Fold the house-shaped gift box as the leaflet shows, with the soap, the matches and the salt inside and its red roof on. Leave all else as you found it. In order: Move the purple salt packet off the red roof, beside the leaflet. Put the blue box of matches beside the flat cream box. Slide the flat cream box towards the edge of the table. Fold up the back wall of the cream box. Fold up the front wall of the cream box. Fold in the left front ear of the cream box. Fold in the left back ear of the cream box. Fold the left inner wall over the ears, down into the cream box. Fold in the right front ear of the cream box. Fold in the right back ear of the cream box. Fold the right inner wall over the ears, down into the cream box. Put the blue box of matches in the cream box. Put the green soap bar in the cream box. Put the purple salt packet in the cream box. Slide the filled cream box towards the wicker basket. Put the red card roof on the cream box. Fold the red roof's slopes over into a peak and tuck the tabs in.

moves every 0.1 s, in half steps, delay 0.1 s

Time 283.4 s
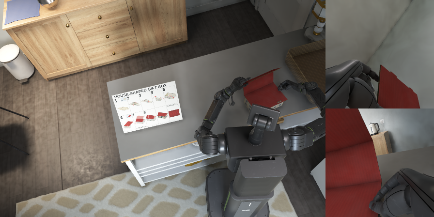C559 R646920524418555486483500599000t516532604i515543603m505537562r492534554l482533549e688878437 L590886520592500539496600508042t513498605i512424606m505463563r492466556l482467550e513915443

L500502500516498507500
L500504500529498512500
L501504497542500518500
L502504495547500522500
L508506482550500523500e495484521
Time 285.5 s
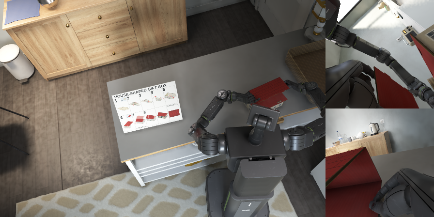C559 R646920524418555486483500599000t516532604i515543603m505537562r492534554l482533549e688878437 L599897499591501541460520589043t513498605i513423605m505463563r492466556l482467550e504911447

L508540477551502521500
L508540482550500523500
L507540484550500523500
L506538487550500523500i501501500
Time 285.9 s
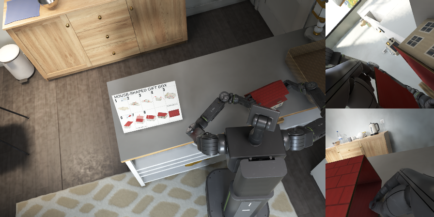C559 R646920524418555486483500599000t516532604i515543603m505537562r492534554l482533549e688878437 L601903495591500541459492591043t513498605i512423605m505463563r492466556l482467550e501911446

L503536492552500522500
L501532497547500520500
L498526501542500518500
L499518503529500512500
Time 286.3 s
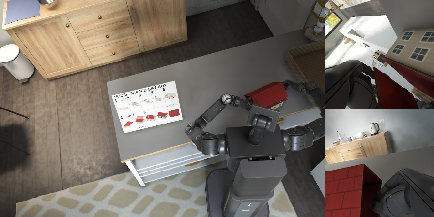C559 R646920524418555486483500599000t516532604i515543603m505537562r492534554l482533549e688878437 L602908493591500541462464585043t513498605i513423605m505463563r492466556l482467550e498909447

Lt499499500
Li501501500
hold
Lt498500499
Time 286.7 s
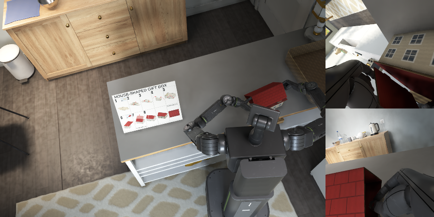C559 R646920524418555486483500599000t516532604i515543603m505537562r492534554l482533549e688878437 L601910494591500541464452580042t513498605i513424605m505463563r492466556l482467550e497908448

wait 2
L500506500505500502500e503500501
L501510497508500503500t498501500
L500512496510500504500
L502514495510500504500
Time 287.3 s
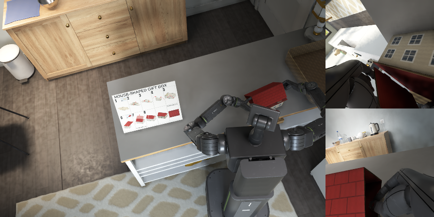C559 R646920524418555486483500599000t516532604i515543603m505537562r492534554l482533549e688878437 L601910494591500541465450579041t513497604i513424605m505463563r492466556l482467550e498908447

L502512495t498501500i501499501
L502512495505500502500
L500510496505500502500
L500510496
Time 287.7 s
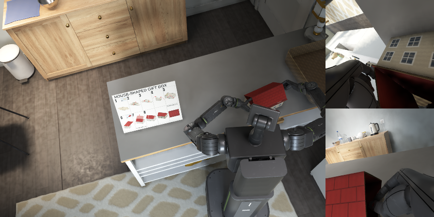C559 R646920524418555486483500599000t516532604i515543603m505537562r492534554l482533549e688878437 L602912493591500541466446577043t513498604i513423606m505463563r492466556l482467550e497909447

L501510497
Lt498499500
Li501499499
Lt498498500i501498499
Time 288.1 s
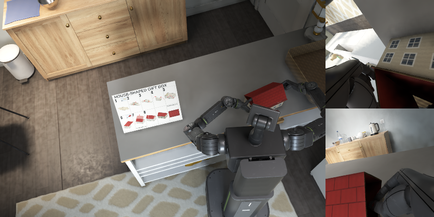C559 R646920524418555486483500599000t516532604i515543603m505537562r492534554l482533549e688878437 L602912492591500541466445576043t513500604i512425606m505463563r492466556l482467550e497909447

Lt498497500
hold
Lt498497500
L499506498i501498500
L501508497503500501500t498497501
L501512497
L500514500t499496500
L499516503i502498500
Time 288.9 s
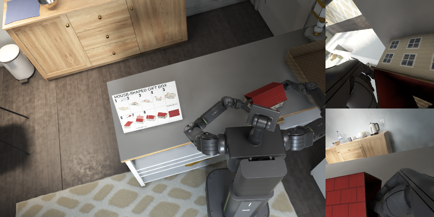C559 R646920524418555486483500599000t516532604i515543603m505537562r492534554l482533549e688878437 L602913492591500541466445576042t512498605i512423605m505463563r492466556l482467550e497909446

L499518503
L497520503
L498520505t500501500i504497500
Lt501503501i505497500
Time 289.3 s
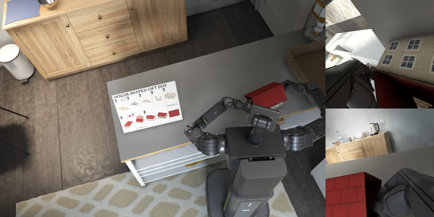C559 R646920524418555487484499599000t516533604i514543603m505537562r492534554l482533549e688878437 L602914492591500541466445576038t512494604i510425605m505463563r492466556l482467550e498909446

Li506497500
L498516505i506496500
Lt500501500i507496500
hold
Li508495500
L498514505
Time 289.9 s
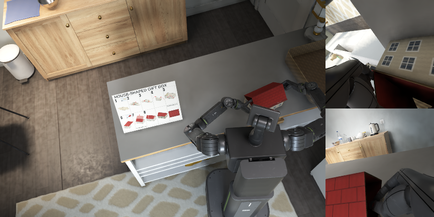C559 R647920524418556487484499599000t516532604i514544603m505537562r492534554l482533549e688878437 L602914492591501541466446577041t512498605i510425605m505463563r492466556l482467550e498910446

L498508505502500499500i509495500
L497502503i510495500
L495496504499500498500
L495492504497500499500i509496500
L495492504495500498500
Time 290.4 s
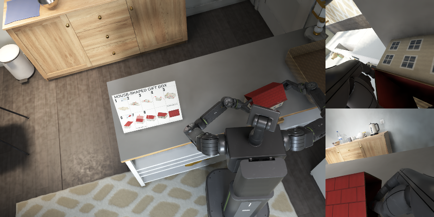C559 R647920524418555487484499599000t516532604i514543603m505537562r492534554l482533549e688878437 L602913492591501541465447578043t513498605i515421605m505463563r492466556l482467550e498909446

L496492506492500497500i506498500
L496492506489500494500i504500500
L495492504486500493500t499500499i502501500
L497494503489502494500i500502500
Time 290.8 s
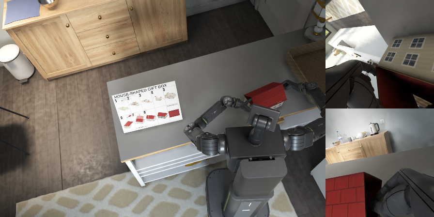C559 R646920524418555486483500599000t516532604i515543603m505537562r492534554l482533549e688878437 L602911493591501541464452580044t513498605i520419605m505463563r492466556l482467550e498909447

Li498503500
Li496502500
Li495502500
Li495501500
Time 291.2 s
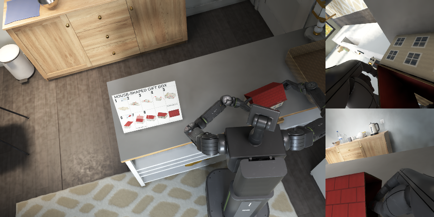C559 R646920524418555486483500599000t516532604i515543603m505537562r492534554l482533549e688878437 L601911493591500540464456582042t512497604i516422605m505463563r492466556l482467550e498909446

hold
hold
L497508499505500502500
L494512496513500506500
L484512491
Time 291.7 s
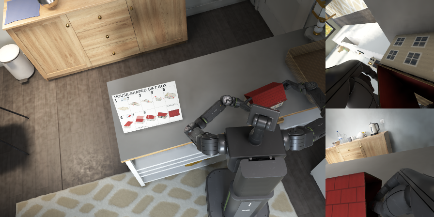C559 R646920524418555486483500599000t516532604i515543603m505537562r492534554l482533549e688878437 L601911493591500540464455582042t512497604i513423605m505463563r492466556l482467550e498909446

L473510487508500503500
R497506499 L456508481500500500500
R497502499 L443506475495500498500
R497496499 L428504470492500497500
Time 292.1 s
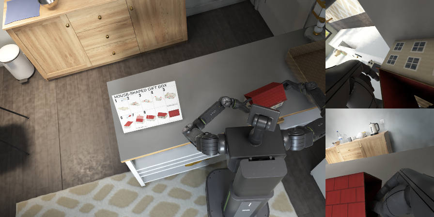C559 R646920524418555486483500599000t516532604i514543603m505537562r492534554l482533549e688878436 L597912491591500541465451580042t513498604i513423605m505463563r492466556l482467550e493909443

R500490500 L420502465492500497500
R512490504 L417500464
R527490509 L424500466
R539492512501500497500t499498500i500502501m500500501r500499501l500499501 L447502474
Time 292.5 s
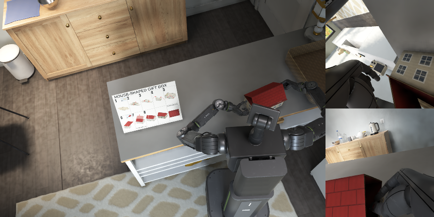C559 R647919524418556486483500599000t513530605i513548605m505537562r492534554l482533549e689877437 L586912486591501541464454581042t513498604i513423605m505463563r492466556l482467550e482909436

R546492512502500495500 L468502485
R550486508507502484500t500499500
R556480501511502474500
R561476495516502466500
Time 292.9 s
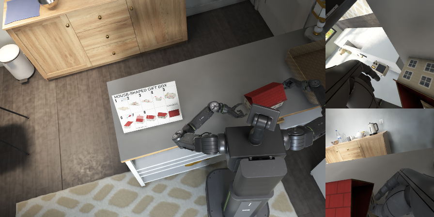C559 R654917527420559487484499599002t513529605i513550606m505537562r492533555l482532550e689876437 L580912484591501541464455582042t513498604i513423605m505463563r492466556l482467550e479908434

R561474491517502461500
R553476492516502464500
R545480493513502469500
R528486495
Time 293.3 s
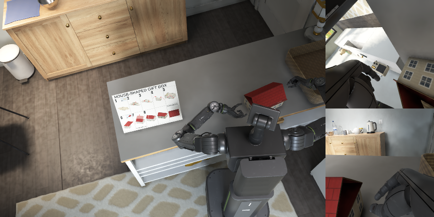C559 R663914526431572493484494599002t513529605i513550606m505537563r492533555l482532550e692872434 L580912484591500541464455582042t513498604i513423605m505463563r492466556l482467550e479908434

R516492498506500489500
hold
hold
R499500498
